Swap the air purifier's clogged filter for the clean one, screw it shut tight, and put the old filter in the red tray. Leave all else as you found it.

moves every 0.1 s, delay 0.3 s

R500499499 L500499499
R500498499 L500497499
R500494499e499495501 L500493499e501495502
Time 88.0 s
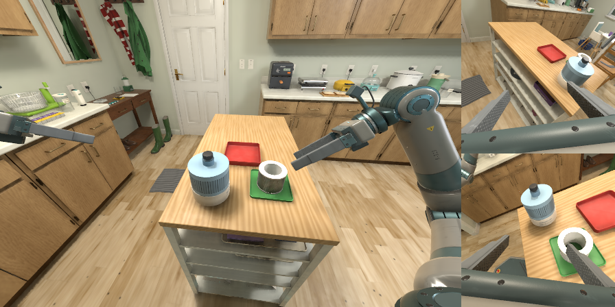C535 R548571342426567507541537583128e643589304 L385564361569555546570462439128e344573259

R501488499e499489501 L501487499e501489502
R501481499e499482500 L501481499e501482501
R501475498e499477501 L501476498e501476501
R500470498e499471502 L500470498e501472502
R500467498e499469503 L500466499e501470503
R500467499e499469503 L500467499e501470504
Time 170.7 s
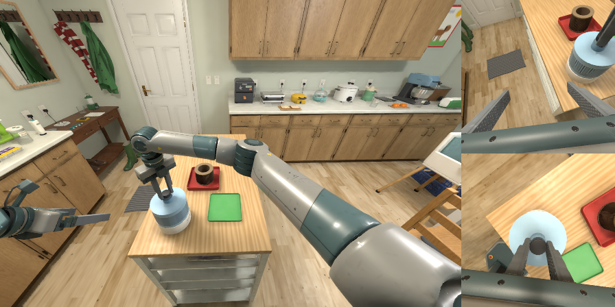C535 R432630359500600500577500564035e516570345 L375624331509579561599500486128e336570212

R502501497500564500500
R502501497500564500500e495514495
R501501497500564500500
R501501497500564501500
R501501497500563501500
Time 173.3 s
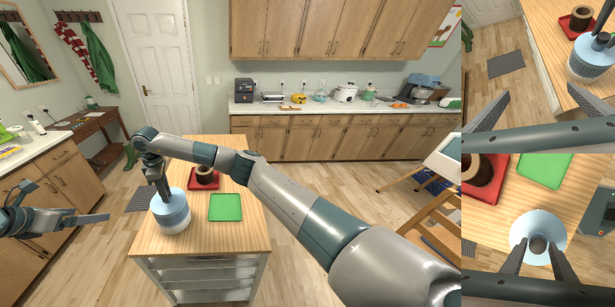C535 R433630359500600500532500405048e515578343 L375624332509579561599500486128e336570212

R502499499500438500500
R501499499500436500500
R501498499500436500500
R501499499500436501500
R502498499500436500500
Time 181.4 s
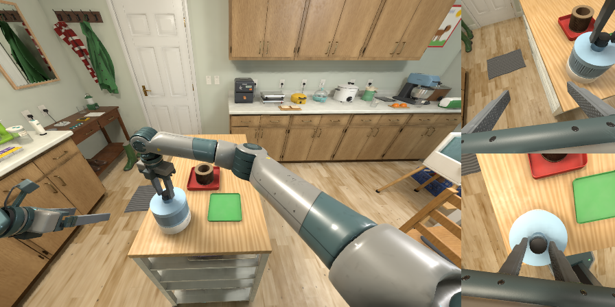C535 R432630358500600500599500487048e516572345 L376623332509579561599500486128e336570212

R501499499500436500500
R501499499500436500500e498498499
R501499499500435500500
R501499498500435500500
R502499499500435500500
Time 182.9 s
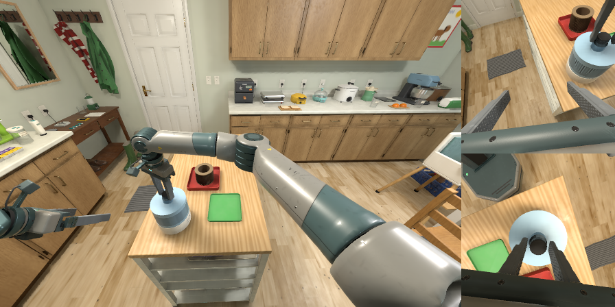C535 R433631358500600500402500518048e517565346 L375624332509579561599500486128e336570212

R502499499500437500500
R502499499500446500500
R502499499500457500500
R502499499500474500500
hold
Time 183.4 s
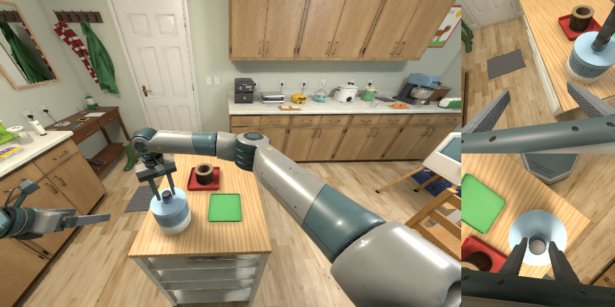C535 R433631358500600500422500437048e517565346 L375624332509579561599500486128e336570212

hold
hold
R501498499500500500500
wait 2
R501499499500500500460
R502499499500500500460
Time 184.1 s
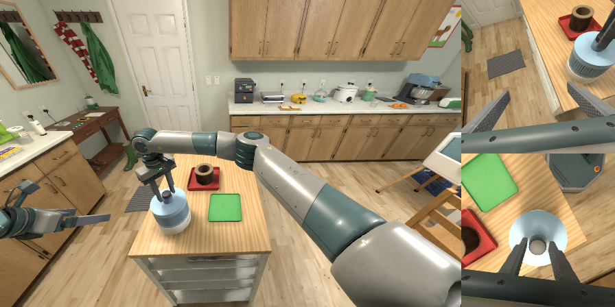C535 R433631358500600500438500421048e517564346 L375624332509579561599500486128e336570212

R502499499500500500461
hold
R501499498500501500500
R501499498500507500500
R501499498500516500500
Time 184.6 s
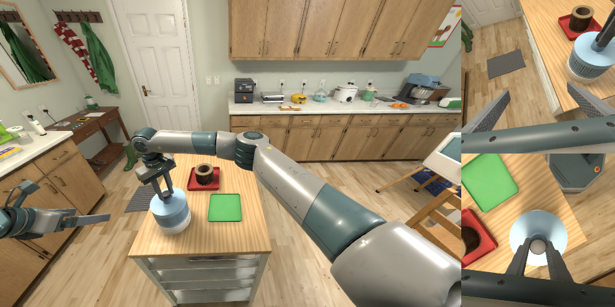C535 R433631359500600500438500421034e517564346 L375624331509579561599500486128e336570212

R501499498500528500500
R501499498500539500500
R501499498500550500500
R501499499500559500500
R501499499500564500500
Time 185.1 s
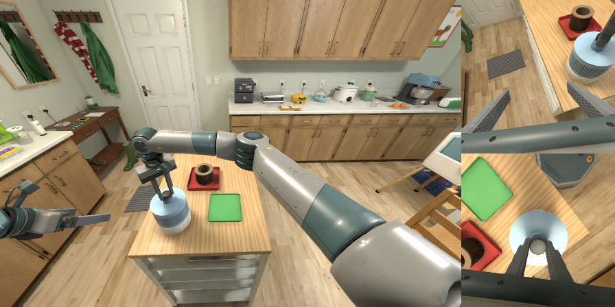C535 R433631358500600499418500442034e517564346 L375624331509579561599500486128e336570212

R501499499500565500500
R501499499500565500500
R501499499500565500500
R501499499500565500500
R502499498500564500500e497507499
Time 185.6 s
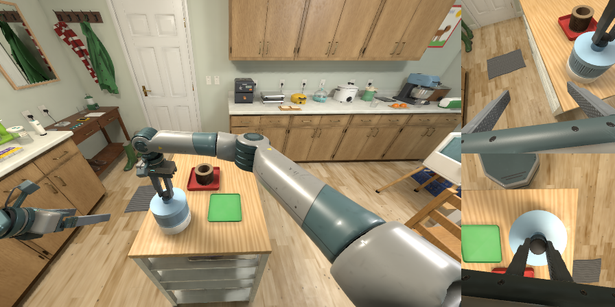C535 R433631359500600499409500541034e517565346 L375624331509579561599500486128e336570212

R502499498500564500500
R502499498500565500500
R502499498500565500500
R502499498500565500500
R502499498500565500500e495508497
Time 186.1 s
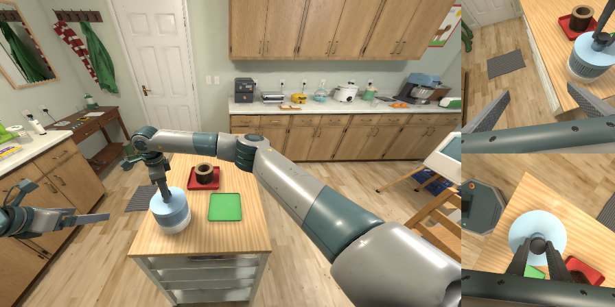C535 R433629359500600500475500597034e517566346 L376623331509579561599500486128e336569212

R502499498500565500500
R502499498500565500500
R502499498500564500500
R502499498500564500500
R502499498500564500500
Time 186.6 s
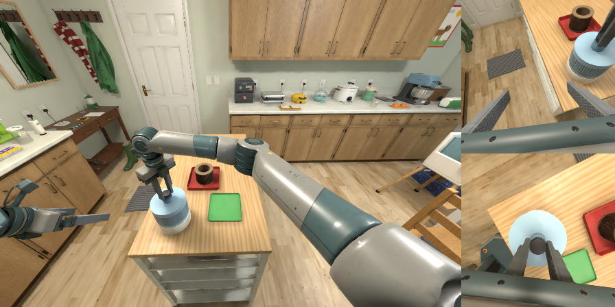C535 R433630359500600500568500573034e517570346 L376624331509579561599500486128e336570212

R502499498500565500500
R502499497500565500500e494511496
R501499497500565500500
R501499497500565500500
R501499497500565500500
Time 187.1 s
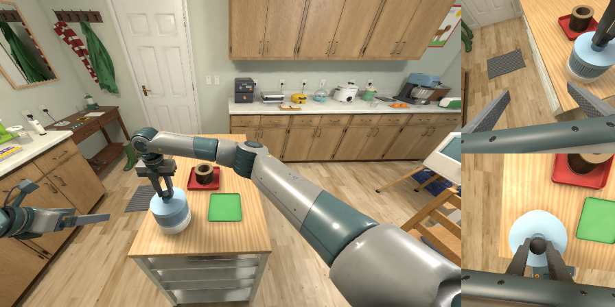C535 R433630359500600500599500483034e516572345 L376624331509579561599500486128e336570212

R501499498500563500500
R501499498500554500500
R501499498500543501500
R501499498500526501500
hold
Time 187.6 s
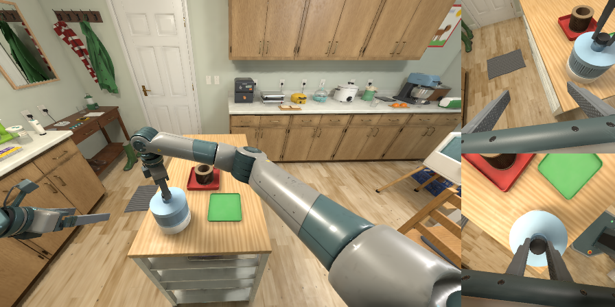C535 R433630359501600500543500410034e515576344 L375623331509579561599500486128e336570212

hold
hold
R501499498500493500514
R501499498500484500500
R501499498500471500500
